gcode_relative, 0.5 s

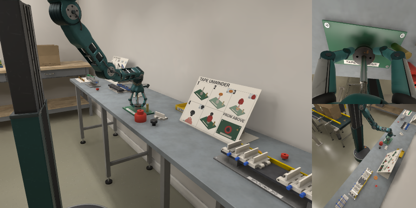R 460 345 48, 0 0 -100, -13 -99 0, 51, tips 0 -35 151, 29 17 151, -29 17 151. Base. Camera 160 -1123 517, 27 92 -30, 96 -28 0

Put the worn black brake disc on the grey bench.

G91 G1 X0.2 Y0.4 Z56.4 A0.0 B0.0 C0.0 S35.7
M100 (thumb) 0.0 2.5 -0.9
M100 (index) -2.5 -1.6 -1.9
M100 (middle) 2.9 -1.7 -1.9
